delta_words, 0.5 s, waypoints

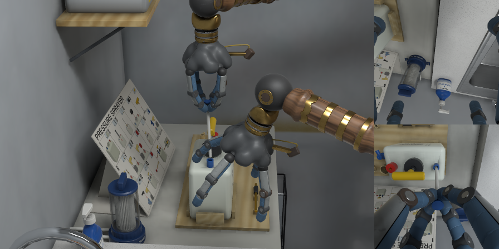R 36 710 1510, 1 100 -1, -78 0 -63, 2, tips 0 -9 179, 11 0 179, 0 13 180, -11 1 179. L 77 816 1273, -33 93 15, 66 34 -67, 195, tips 0 110 179, 110 0 179, 0 -110 179, -110 0 179. Base. Camera 1084, -1 45 89, 100 3 0

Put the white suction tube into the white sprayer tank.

R right 4 down 21 away 1 tipleft 2 close 2t500511493i486501491m499481488r515502491 L right 0i500500500r500500500 B500500500
